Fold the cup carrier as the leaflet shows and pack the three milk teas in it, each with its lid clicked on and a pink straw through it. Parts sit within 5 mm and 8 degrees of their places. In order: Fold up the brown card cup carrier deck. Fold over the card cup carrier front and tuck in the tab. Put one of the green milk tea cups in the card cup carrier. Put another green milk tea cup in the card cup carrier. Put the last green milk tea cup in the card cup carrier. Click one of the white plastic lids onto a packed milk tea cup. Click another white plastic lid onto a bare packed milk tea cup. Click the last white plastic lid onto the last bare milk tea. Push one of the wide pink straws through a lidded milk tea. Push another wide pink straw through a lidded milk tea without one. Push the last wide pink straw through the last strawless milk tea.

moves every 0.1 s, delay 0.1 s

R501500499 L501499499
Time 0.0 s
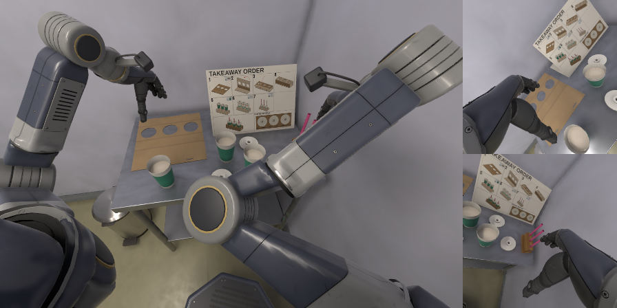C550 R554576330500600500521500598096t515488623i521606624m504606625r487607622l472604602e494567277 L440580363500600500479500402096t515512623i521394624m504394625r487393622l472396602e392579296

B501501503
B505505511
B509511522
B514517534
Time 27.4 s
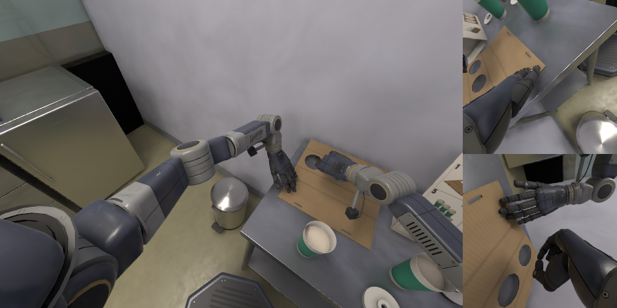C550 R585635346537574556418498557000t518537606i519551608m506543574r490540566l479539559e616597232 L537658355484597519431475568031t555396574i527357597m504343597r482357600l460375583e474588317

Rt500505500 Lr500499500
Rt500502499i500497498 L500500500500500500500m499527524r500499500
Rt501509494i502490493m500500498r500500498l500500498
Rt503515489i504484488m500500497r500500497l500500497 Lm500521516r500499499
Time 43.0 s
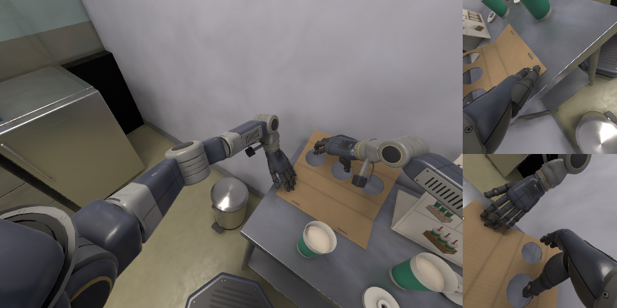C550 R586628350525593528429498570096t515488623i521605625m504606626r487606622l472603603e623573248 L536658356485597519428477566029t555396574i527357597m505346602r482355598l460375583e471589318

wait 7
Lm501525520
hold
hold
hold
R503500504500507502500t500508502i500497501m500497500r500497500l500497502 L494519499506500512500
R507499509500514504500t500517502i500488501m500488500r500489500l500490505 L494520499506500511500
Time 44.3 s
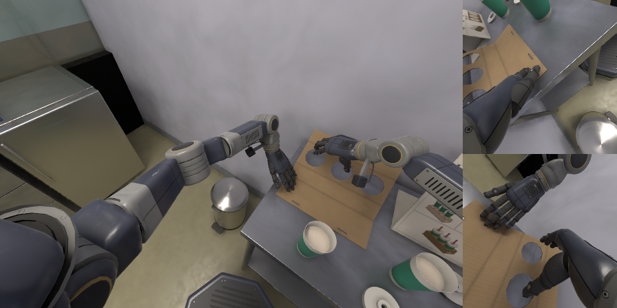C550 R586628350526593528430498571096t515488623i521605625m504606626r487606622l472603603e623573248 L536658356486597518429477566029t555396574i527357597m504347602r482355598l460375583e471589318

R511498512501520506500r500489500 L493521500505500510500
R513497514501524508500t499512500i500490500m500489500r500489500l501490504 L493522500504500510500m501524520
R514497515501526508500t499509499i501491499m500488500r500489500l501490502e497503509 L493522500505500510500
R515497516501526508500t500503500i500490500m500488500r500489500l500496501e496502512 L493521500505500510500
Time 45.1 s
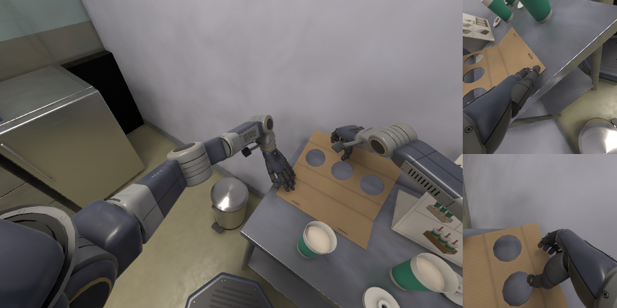C550 R597625361519597513496488599060t515513624i521587626m504588625r487585622l473586609e620577255 L536660356491599514428484567030t555396574i527357597m504345600r482355598l460375583e473590317

R515497515501526508500t501516498i500488499m500491500e491502519
R515497514501527508500t500498500i500499500m500499500e490501520 Lm501527523
R515497514501527508500e489499522
R514501514501525507500
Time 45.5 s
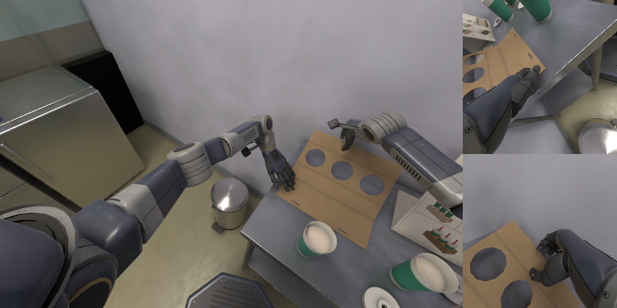C550 R603624368511599508537488592046t516519624i521579625m504581625r487584622l473585609e616578263 L536661356491599513427485567030t555396574i527357597m504345600r482355598l460375583e472590317

R511510511501519505500m500501500 Lm501528523
R507522506500512504500
R504526503500506502500 Lm501527523
R501524501 Lm501528523
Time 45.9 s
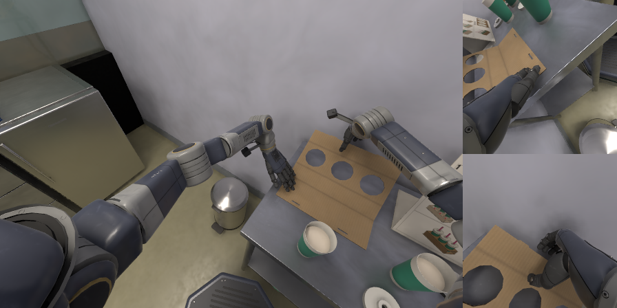C550 R607629371505600507560492580057t515511625i521583626m504583625r487584622l473585609e611580270 L536660356491599513428485567030t555396574i527357597m504345601r482355598l460375583e472590317

R500514500
R500505499 Lm501528523
Lm501529523
hold
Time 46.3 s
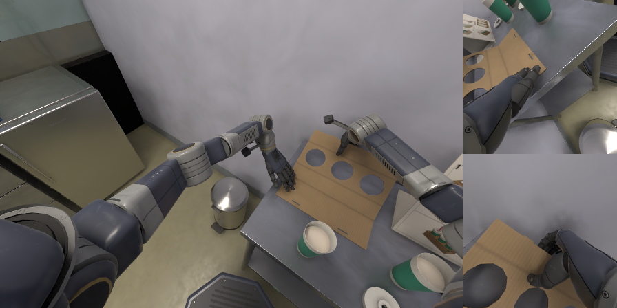C550 R607634371505600507560491580057t515511625i521583626m504583625r487584622l473585609e610584270 L536660356491599513428485567030t555396574i527357597m504346601r482355598l460375583e472590317

R500500499
R497499494500497500500e505496495
R494496488499493501500e508497490
R493487485497489502500e511494486
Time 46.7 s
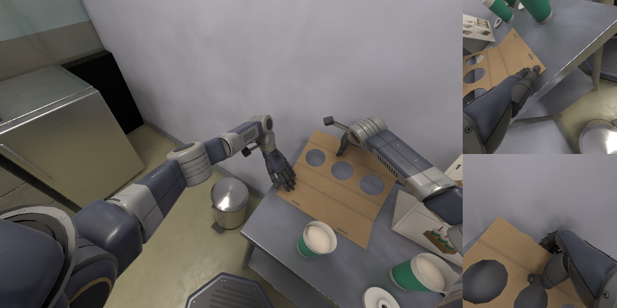C550 R606634370505600507557492582057t515511625i521583626m504583625r487584622l473585609e611583269 L536660356491599513428485567030t555396574i527357597m504346601r482355598l460375583e472590317

R494479484495485503500
R494475484493483503500
R494476485493482503500i500497500
R494478485493482503500
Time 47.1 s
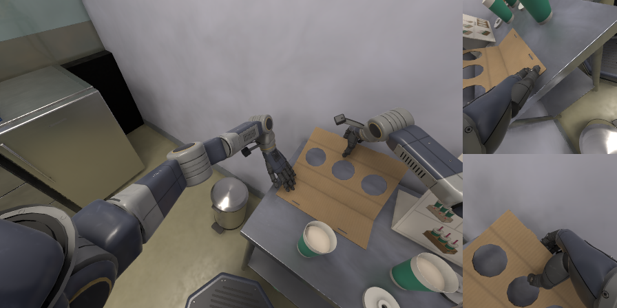C550 R603624362501600500537500593058t515511625i521585626m504583625r487584622l473585609e616579263 L536660356491599513428485567030t555396574i527357597m504346601r482355598l460375583e472590317

R493478484492483503500 Lm502529522
R492479483492483502500
R491481483493482501500e504486498
R490483483493482501500i501498500
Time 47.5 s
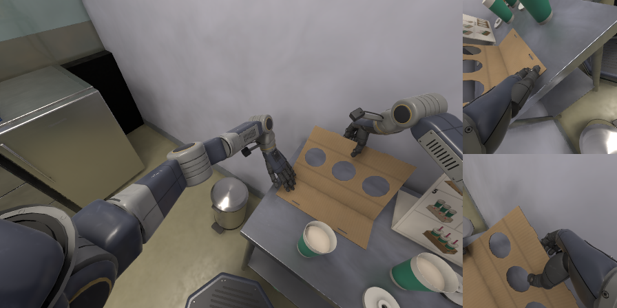C550 R600615355499599489512512599057t515511625i521583626m504583625r487584622l473585609e618574260 L536660356491599513428485567029t555396574i527357597m505347602r482355598l460375583e472590317

R489484482492483500500 Lm501529522
R487486480492483500500
R485488479493482499500i500498499
R482491475494482499500 Lm501528522
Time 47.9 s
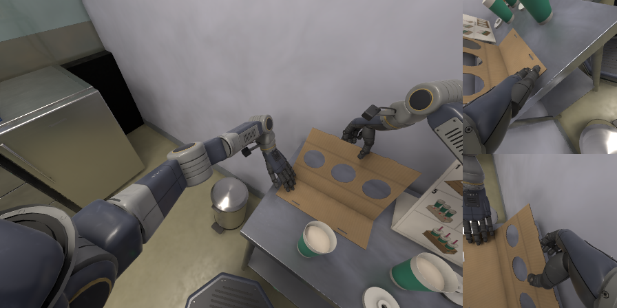C550 R595608346504597478485522596057t515511625i521583626m504583625r487584622l473585609e620569260 L536660356491599513428485567029t555396574i527357597m505347602r482355598l460375583e472590317

R480493472494482499500e503493495
R479494472494482498500
R480496473495482498500 Lm501527522
R484499479497482500500i500498501
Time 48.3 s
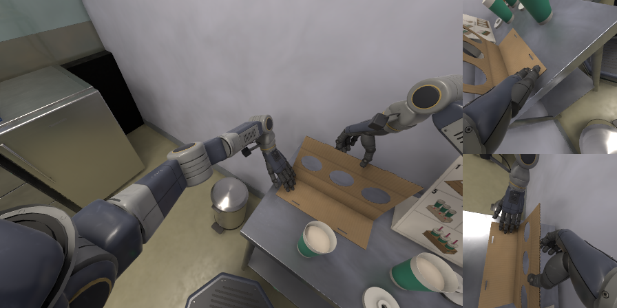C550 R586605334514595473460531587057t515511625i521583625m504583625r487584622l473585609e621566258 L536660356491599513428485567029t555396574i527357597m504347602r482355598l460375583e472590317

R488502484498482500500 Lm501526522
R490503487499481500500
R491504487499481500500e501502497
R492506488500481501500 Ll500501501
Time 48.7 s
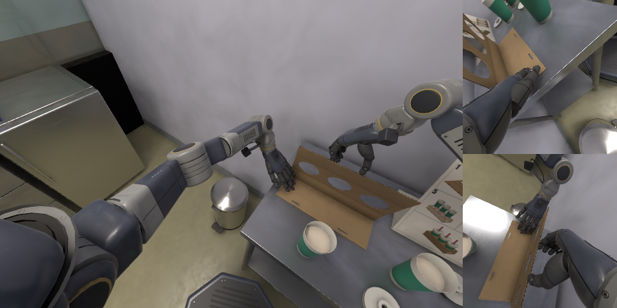C550 R581606327522595476438533571057t515511625i521583626m504583625r487584622l473585609e621568256 L536660356491599513428485567030t555396574i527357597m504345600r482355598l460375583e472590317

R493507490500481501500
R494510492500481501500i501499500
R495512494500482501500
R496514496500482501500 Ll497501500
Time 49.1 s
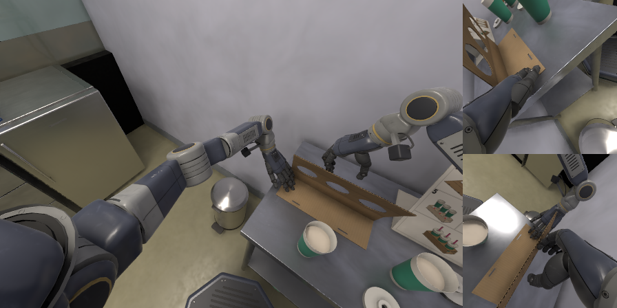C550 R578609323527595484420531551056t515511625i520581625m504583625r487584622l473585609e621571255 L536661356491599513428485567030t555396574i527357597m502345600r482355598l462377585e472590317

R497515497500481501500i501501500 Lm504528523l496501500
R497516497500481501500i501502500e498506502
R496516497500481501500i501503500 Lm505529524l495500499
R495516497500481501500i501504500 Lm506530524l494499498
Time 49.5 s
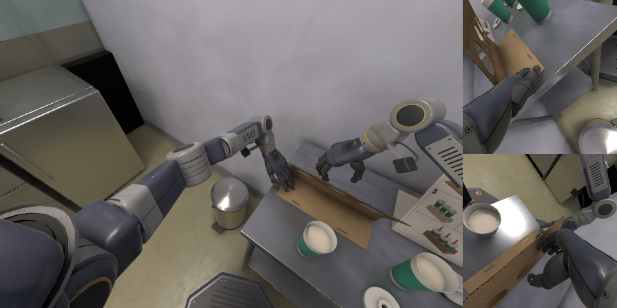C550 R576615322529595492408530527055t515511625i521579625m504583625r487584622l473585609e620574256 L536661356492599513428485568030t555396574i527357597m502345599r482355598l463378587e472590317

R494516496500481501500i501505500 Lm506531524
R494515495499481501500i501506500 Lm507531524l494499498
R494515495499481501500i501506500 Ll494499498
R494515496500482501500i501506500e496504506
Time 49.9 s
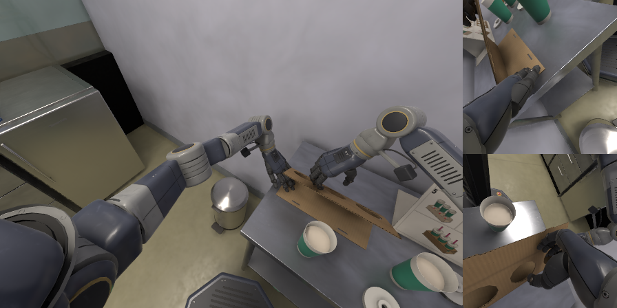C550 R574621321528596500404528499056t515511625i521581625m504583625r487584622l473585609e619578258 L536661356492599513428485567030t555396574i527357597m502345600r482355598l461378586e472590317

R494515497500482501500e496504506 Lm507530524l494499497
R494515498499481502500i501506500e495504508 Ll495499498
R494515499499481502500
R495514500499481502500i501506501 Lm507530524l496500499
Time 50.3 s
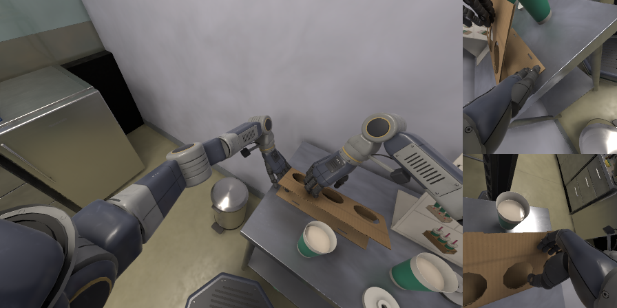C550 R571627320525597507408526472057t515511625i521582625m504583625r487584622l473585609e617580260 L536661356492599513427485567030t555396574i527357597m503345599r482355598l460378586e472590317

R495514500499481502500i501506501 Ll496499498
R496513501499482502500 Lm507529524
R496513501499482502500i500505500 Ll496499498
R496513501499482501500e493499513 Ll496499498
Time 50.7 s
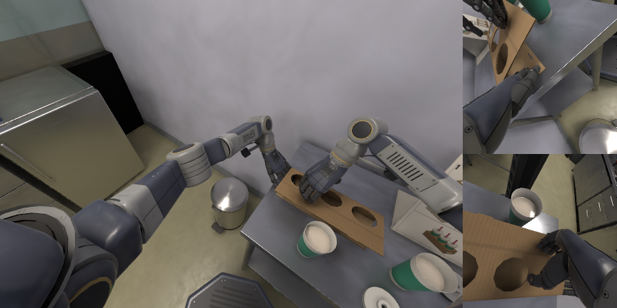C550 R568633320519597512419522446058t515511625i522584626m504583625r487584622l473585609e614582265 L536661356492599513427485567030t555396574i527357597m504345599r482355598l460378585e472590317

R497512502499482501500
R497509502499485502500i500503500 Ll497499499
R498509501499488502500 Ll497499499
R499511502499491501500i500501500
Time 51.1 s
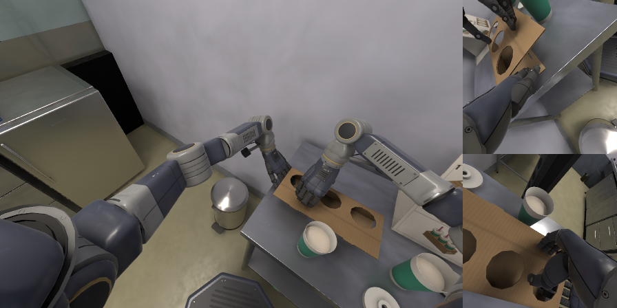C550 R566637321513598514434519427058t515511625i521585626m504583625r487584622l473585609e611582269 L536661356491599513427485567030t555396574i527357597m504345599r482355598l459377584e472590317

R500512502499492501500i500501499 Lr500499499l497499498
R500509501 Lm507530524
R501505501500499500500i500500499 Ll498500499
Lm506531525r500501500l498501500
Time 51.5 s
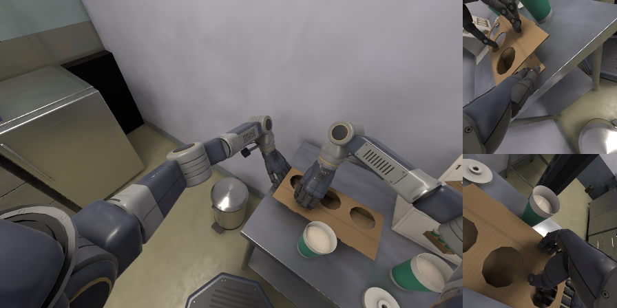C550 R565640321510599514441517421058t515511625i521585625m504583625r487584622l473585609e609583272 L536661356491599513427485567031t555396574i527356596m505344598r482354597l459375583e473590317

Ri499500501 Ll499501502
R502503501i499499501 Lm506532526l499502502
R502505502498501501500
R503507503495501504500 L497514497508502513500m506532526r500499500
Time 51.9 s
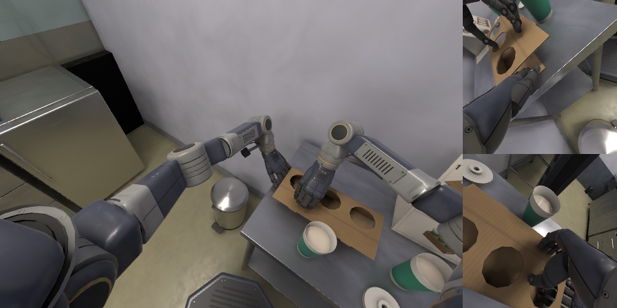C550 R565641321509599513441516421058t515511625i521584625m504583625r487584622l473585609e609583272 L536661356491599513427485567031t555396574i527356596m505343598r482356598l459376584e473590317

R503508504494501505500i500499500 L497513497509502514500l499501501
R503510504496500504500i500498500 L498512497509501514500m506532526r500499499l500501502
R503510503501500499500 L498512496509501514500m506532526r500499499
R502510502507501495500 L498512496509502514500i500501502m505532527r501500500l500501501
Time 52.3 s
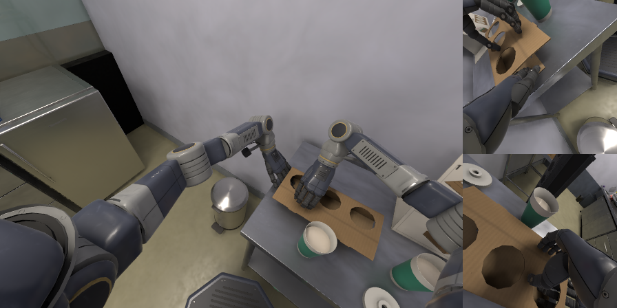C550 R566643321503600504441505419058t515511625i521585625m504583625r487584622l473585609e606585274 L535661356489598514427483566032t555396574i527356596m505342596r482354597l459377585e472590317

R502511502511501492500i499497501m499499501e507498492 L499511495508502514500m505531527r500500499
R502511501513501490500i499496501 L500510495508502515500i500503504m505531528l501499499
R503510502512502491500m499499502 L501509494m505532529r500501501
R503510502510502494500i499495500 Li500505506r500503503
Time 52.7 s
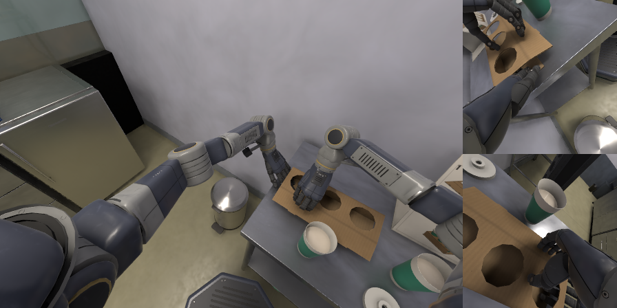C550 R566645322513598517443521421058t515511625i521585626m504583625r487584622l473585609e609584272 L535661356486598514427480565035t555396574i527353593m505339592r482352593l460377586e473589316

Ri499494500 L501509495509503513500r500505506
R503508504504501498500m499499502 L501508495509503513500i500506507r500504505
Ri499494500m499499502 Li500507508r500506507
Lr500506508
R504506504i499494499 Li500508509m504533531r500507509
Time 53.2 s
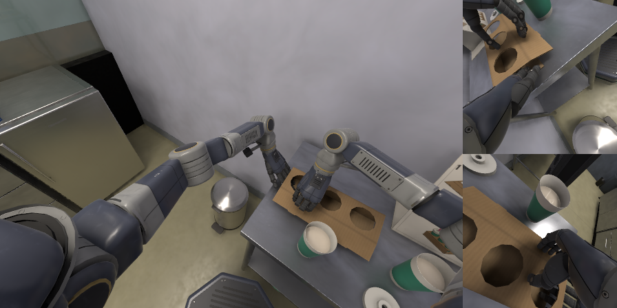C550 R566645322516597521443526422058t515511625i521584626m504583625r487584622l473585609e610584270 L535661356485598513426480565035t555396574i527353593m505339592r482352593l460377585e474589316

R503498502502502499500i499494499 Lr500507509
R502489499501502500500i499494499m499500502 Li500508510m504533531
R500484495500501501500i500498500 Li500508509m504533530
R497483492499501501500i501503500 L499511496r500506506
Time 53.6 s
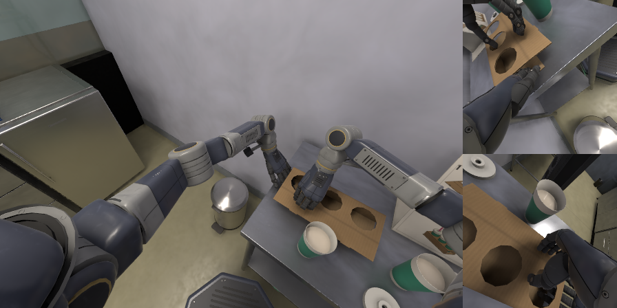C550 R566641321515597520443525422054t515511625i520578625m504581626r487584622l473585609e610584270 L535660356486598514427480565032t555396574i527356597m506341595r482354597l460377585e473589316

R493491488i501504501m500504501e503497497 L497512497509502513500m503531527
R491501487e503501495 L496513498509502514500i499505505r500504504
R493511491502501499500m500506501e501506495 L496513498509501514500i499504504r500503503
R498517496504501497500i500504500m500506500e500506496 L497512497510501514500m503530526r500503503
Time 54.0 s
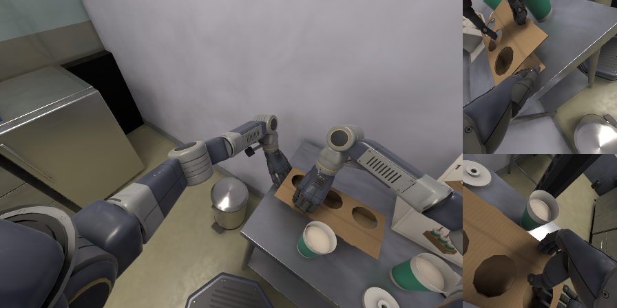C550 R563639316514597519442524422054t515511625i521580625m504579626r487584622l473585609e611583269 L536659356485598516428478566031t555396574i527358599m505343597r482357599l460377585e473589317

R501518500506500495500m500507500 Li500504504m502531526r500503503
R503518503508500494500i500506500m500508500 Li500504504
R504516504509501494500 Li500505505r501504504
R504513503508501495500
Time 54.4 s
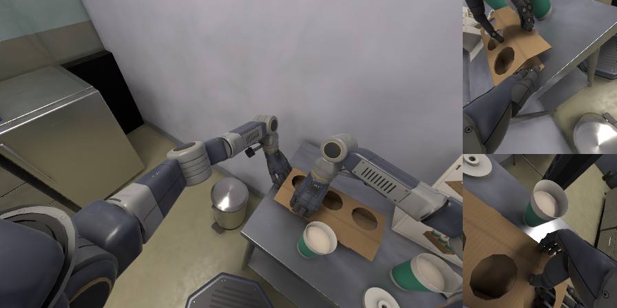C550 R563645317520594527444534424057t515511625i521582625m504583625r487584622l473585609e612584267 L536660355484597517428477565032t555396574i527356597m505341595r482355597l460377585e473589317

R503508502505501497500i499503500
R503505502503501498500m500505502
Ri500499500
Rt500501500i500499500m500504502 Lm502532529
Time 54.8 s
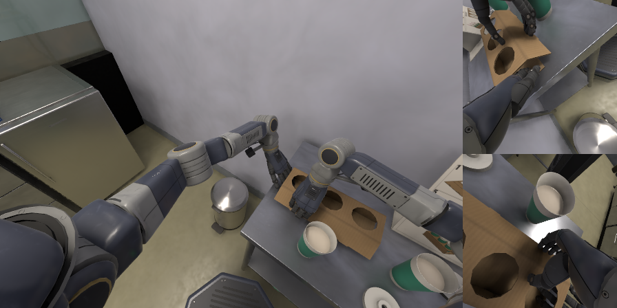C550 R563646317523592532445540426059t515511624i521586625m504583624r487584622l473585609e612585266 L536660356484597516428477565032t555396574i527356596m505341594r482355597l460377585e473589317

Rt500506500i500497500m500500501 Lr501505505
R504504501504501497500t500510499i500495500m500498501
R504504501508501494500 L498511497510503513500
R505504501509501493500t500507500 L498511497511503512500r501505506
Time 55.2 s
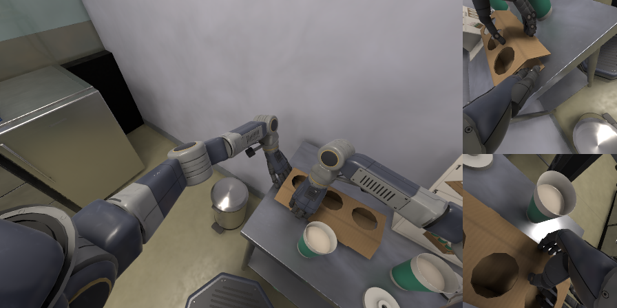C550 R563647317525590535446543427055t515514624i521584625m504583624r487584622l473585609e612585265 L536660356484597516428477565033t555396574i527356596m505341594r482355597l460377585e473589317

R506504502509501493500t500502500i500497500 L498511496511503512500
R506504503509501493500t500499500 L498511496511503512500i500506506
R507504504510501492500t500501500i500498500m500497501r500493500l500493500 L498511496511503512500m502532529
R508505506510501493500t501500500 L498511496511503512500i500506507
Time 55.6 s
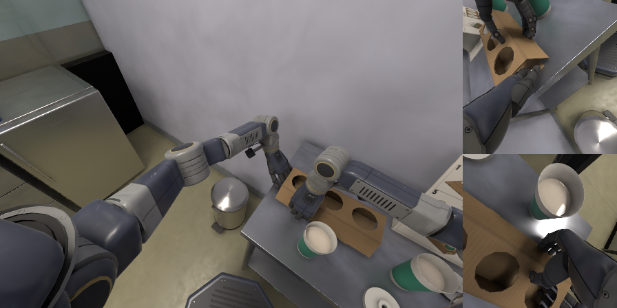C550 R564647318533583545451556433052t515516624i521583625m504583624r487584622l473585609e613585264 L536659356484597520428475565032t555396574i527356596m505341594r482355598l460377585e471590317

R508504506508501494500i500499500m500498501 Li500506507
R506503505505501496500t500499500 Lm502532529r501504504
R505502504503501498500 L498512497
Rt500499500 L498512497510502512500
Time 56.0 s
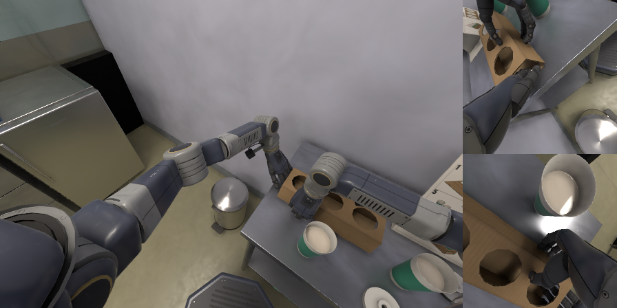C550 R565648319538577552455564438052t515516624i521582625m504583625r487577622l473579609e613585264 L536659356485597521428475565033t555396574i527356597m505341594r482356598l460377585e470590317

Rt500499500
Lm501532529r501503503
hold
R505501503502501499500t500498500i500501500m500499500r500502500l500502500
R506500504t500496500m500501500r500505500l500506500 L498511497511502513500r501502502
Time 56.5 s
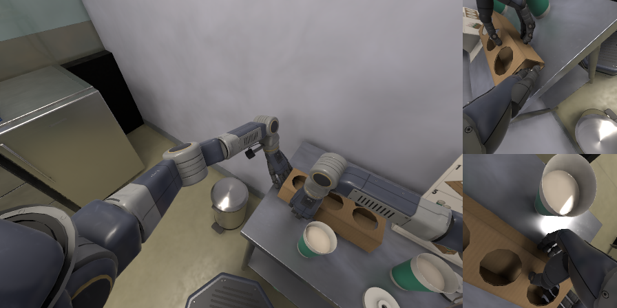C550 R565648319538576552455564438053t515515624i521582625m504583625r487577622l473579609e614585264 L536659356485597521428475565033t555396574i527356597m505341594r483356599l460377585e470591317

R507501505502501498500t500495500i500502500r500507500 Li500507507
R507501505m500501501r500506500 L498511496511503512500
R507502506l500503500
R508502507 L498512497511503512500r501501501
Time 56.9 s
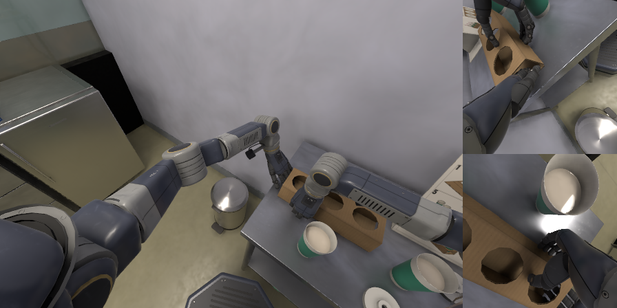C550 R566648320539576552455565439059t515510624i521584625m504585624r487583622l473584609e614584264 L536659356484596522428473564033t555396574i527356596m504341594r482356599l460377585e469591317

R508502507500501501500l500502500
R507502507498501502500i501499500m501498501 L498511497r501500500
R507502506496501503500
R507502506496501503500i501498500m500497501e500497503 L498511497511502512500i500508508
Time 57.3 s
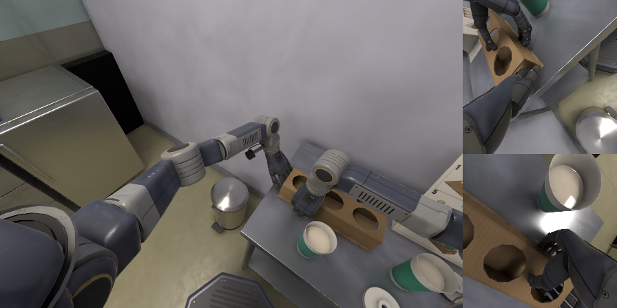C550 R567648321537578550454563437062t515509624i521586625m504586625r487585622l472587609e613585264 L536658356485596524429473564033t555396574i526356596m504341594r482357599l460377585e468591317

R506502505498501502500i500497500 Lr502500499
Rm500496500 L498512497510503512500r502499499
Ri500496500m500495500 Lr502499498
Rt500502501 Lr502498497
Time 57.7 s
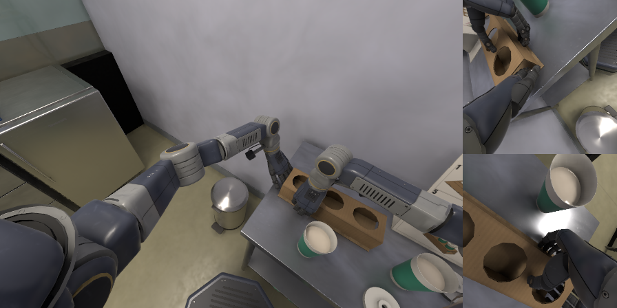C550 R568648322534582546452558434064t515508624i521586625m504587626r487585622l472587609e614584265 L536658356484596524428472564033t555396574i526356596m504340594r482357600l460377585e468591318

Ri500496501m500495500
R506505504502501498500t501503501i500496501m500495500 L498513497508502512500i501508509r502497496
R507507504504501497500m500497499r500497500l500497500 L498513497507502512500
Rt501508500i500495500r500495500l500495500 L498513498508503512500r503497496
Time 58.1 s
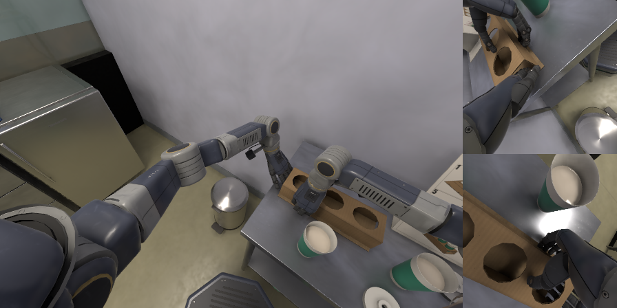C550 R568649322535580548453560435064t515507625i521585626m504585626r487585622l472587609e614584265 L536659356484596522428473564033t555396574i527356596m504340594r482357599l460377585e469591318

Rt501510500m500499500 Lr503497496
R505504503i500497500 Lr503496496
Rr500499500
Rt501509500 L498513497509503511500r503496495
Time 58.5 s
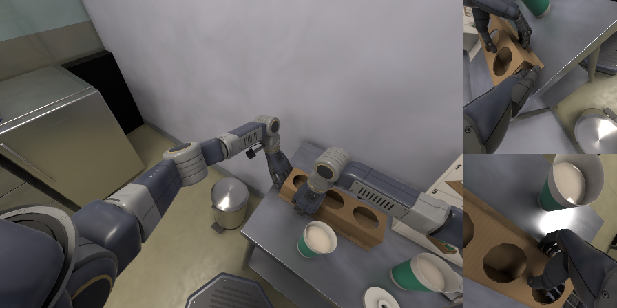C550 R568649323536579549453561436063t515507624i521585626m504585625r487582622l472582609e614584265 L536659356484596522428473564033t555396574i527356597m504341594r483355597l460377585e470591318

R505506502501501499500 L497514498508503510500i501508508r501497496
R504507502502501499500i500496500 L496515499507503509500r499501500
R504507502 L496516499507502509500r498500499
R504506501i500497500 L496516499507502509500r498501500
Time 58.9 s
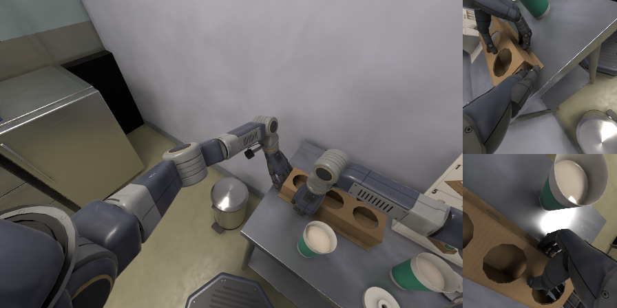C550 R568650323537578551454563438064t514506624i521584626m504585625r487582622l472582609e613584265 L536659356486597520428476565032t555396574i526357597m504341595r484355597l460377585e470591317

R504506501500501499500 L496516500507502509500
R504507502 L495516500508502509500
R504506502500501500500t502511500 L495515500508502509500i502507507m503531527
hold
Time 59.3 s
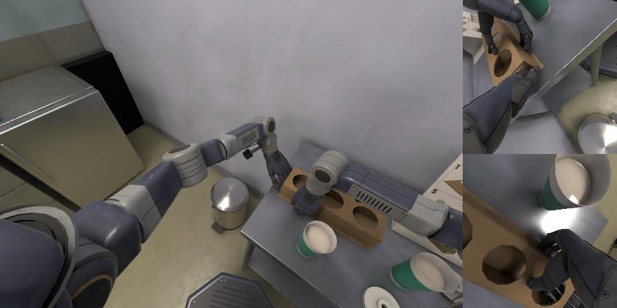C550 R568650323538577552455564438065t514504624i521584625m504584625r487581622l472582609e613585265 L536660356489598519427479566031t555396574i526357598m503342596r482357599l460377585e469592317

Lr500496496
Li503506506
Rt503512501 Lm504531526r501497496
R503505501 L495515501510502510500r501498497
R503505500 L495515500511503509500i503505505
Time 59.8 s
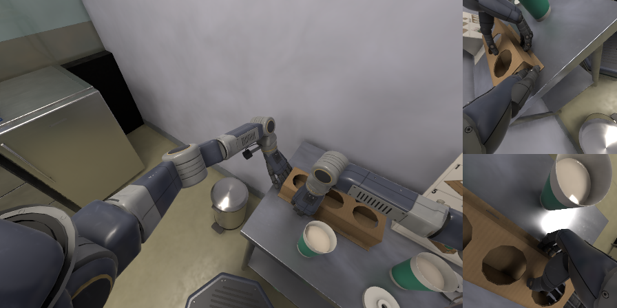C550 R568650323538577552454564438066t514503624i521584625m504584625r487581622l472582609e613585265 L536660356490598519427480566031t555396574i526357598m504342597r482356598l460377585e469592317

R503504500 L495515500511503508500r501497496
R502504499498501501500t503514500m500501500r500499500 L495515500511503508500
Lr502496495
R502504500498501502500i500499500 L494515500509502509500r502496495
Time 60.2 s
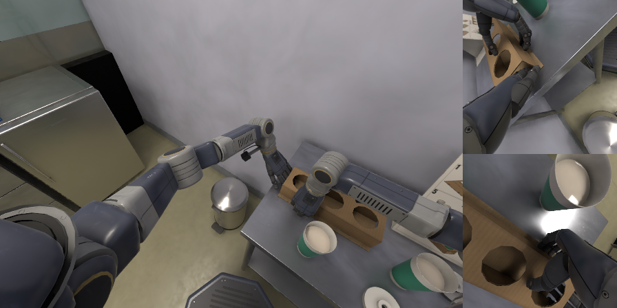C550 R568651322538577551454564438067t514502624i521584626m504585625r487581622l472582609e613585264 L536660356493597522428480566032t555396574i526356596m504342596r482357599l460377585e466593317

R502505500 L494516500508502508500
Rm500498500 L494517501508502507500r501495495
R502506500t504513501
Rt504514501 L494516501i504506507m504532526r501496495
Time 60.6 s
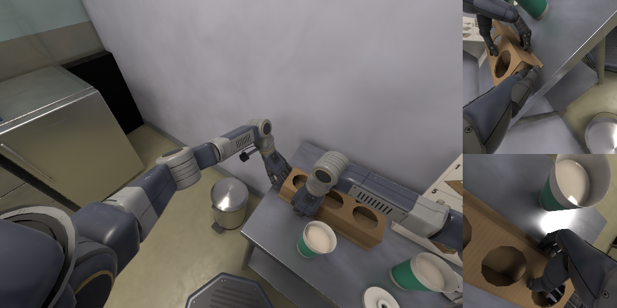C550 R568651322537578551454563438067t514502624i521584625m504585625r487581622l472582609e613585264 L536661356496597522427482566031t555396574i526357597m504343597r483354596l460377585e465595317

Rt504514501
Rr500499500 Lr500499498
Rt503511501 Lm505531526
R503506500t501504500 L490517503507501510500i504506506e501498501
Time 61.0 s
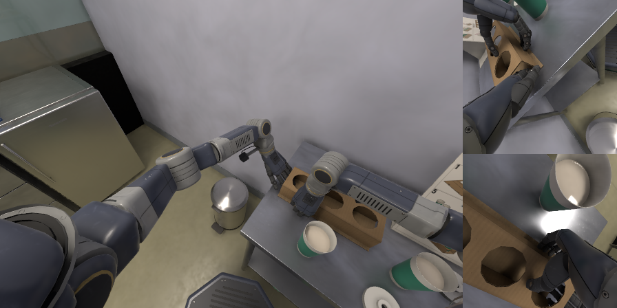C550 R568651322537577551454563438068t514501624i521583625m504584625r487580622l472582609e613585264 L536661356497597522427482567031t555396574i526356597m504343598r484355597l460377585e465595317

Rt500499500i500501500m500501500r500501500l500501500 L486517507507501509500i504505506r499497496
R503506501t500499500i500502500m500502500r500503500l500502500 L480515511507501509500m505531525
L475511515506501509500i505507507m505532526r499500500
R502504502495501503500 L473506517r500502503
